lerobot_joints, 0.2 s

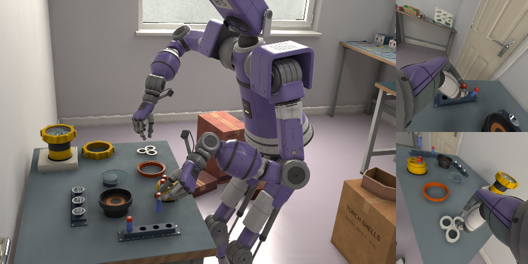R joints 41 89 -57 127 59 -23 27, 345 -255 72, -9 19 -98, 90 43 0, 6, tips 15 31 124, 16 61 125, 6 44 74, -10 40 66. L joints 16 23 -19 126 -33 -77 125, 480 247 116, 80 -15 -58, -18 -98 0, 4, tips 15 -33 124, 16 -61 125, 7 -44 63, -10 -42 56. Torso joints 465. Base. Camera 880 1245 794, -42 -82 -40, -90 43 6
{"right_j1.pos": 41.5, "right_j2.pos": 88.5, "right_j3.pos": -57.1, "right_j4.pos": 126.7, "right_j5.pos": 59.2, "right_j6.pos": -23.4, "right_j7.pos": 26.6, "right_grip.pos": 7, "right_thumb_x.pos": 14.9, "right_thumb_y.pos": 31.4, "right_thumb_z.pos": 124.0, "right_index_x.pos": 15.6, "right_index_y.pos": 61.3, "right_index_z.pos": 125.1, "right_middle_x.pos": 6.2, "right_middle_y.pos": 44.0, "right_middle_z.pos": 74.1, "right_ring_x.pos": -9.8, "right_ring_y.pos": 39.8, "right_ring_z.pos": 65.7, "left_j1.pos": 15.6, "left_j2.pos": 23.0, "left_j3.pos": -18.8, "left_j4.pos": 126.1, "left_j5.pos": -32.9, "left_j6.pos": -77.1, "left_j7.pos": 125.2, "left_grip.pos": 4, "left_thumb_x.pos": 15.2, "left_thumb_y.pos": -33.5, "left_thumb_z.pos": 124.1, "left_index_x.pos": 15.6, "left_index_y.pos": -60.9, "left_index_z.pos": 124.8, "left_middle_x.pos": 6.7, "left_middle_y.pos": -44.0, "left_middle_z.pos": 63.2, "left_ring_x.pos": -10.1, "left_ring_y.pos": -42.2, "left_ring_z.pos": 56.1, "t1.pos": 465.0, "forward.pos": 0.0, "left.pos": 0.0, "turn_left.pos": 0.0}

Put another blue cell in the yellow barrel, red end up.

{"right_j1.pos": 41.5, "right_j2.pos": 88.5, "right_j3.pos": -57.1, "right_j4.pos": 126.6, "right_j5.pos": 59.3, "right_j6.pos": -23.4, "right_j7.pos": 26.5, "right_grip.pos": 7, "right_thumb_x.pos": 14.9, "right_thumb_y.pos": 31.4, "right_thumb_z.pos": 123.9, "right_index_x.pos": 14.8, "right_index_y.pos": 61.7, "right_index_z.pos": 125.7, "right_middle_x.pos": 6.1, "right_middle_y.pos": 43.9, "right_middle_z.pos": 74.1, "right_ring_x.pos": -9.8, "right_ring_y.pos": 39.7, "right_ring_z.pos": 65.7, "left_j1.pos": 13.8, "left_j2.pos": 18.3, "left_j3.pos": -25.2, "left_j4.pos": 129.1, "left_j5.pos": -41.1, "left_j6.pos": -81.2, "left_j7.pos": 125.4, "left_grip.pos": 0, "left_thumb_x.pos": 16.1, "left_thumb_y.pos": -44.3, "left_thumb_z.pos": 120.6, "left_index_x.pos": 17.5, "left_index_y.pos": -50.8, "left_index_z.pos": 121.5, "left_middle_x.pos": 6.6, "left_middle_y.pos": -44.0, "left_middle_z.pos": 63.1, "left_ring_x.pos": -10.1, "left_ring_y.pos": -42.2, "left_ring_z.pos": 56.0, "t1.pos": 465.6, "forward.pos": 0.0, "left.pos": 0.0, "turn_left.pos": 0.0}
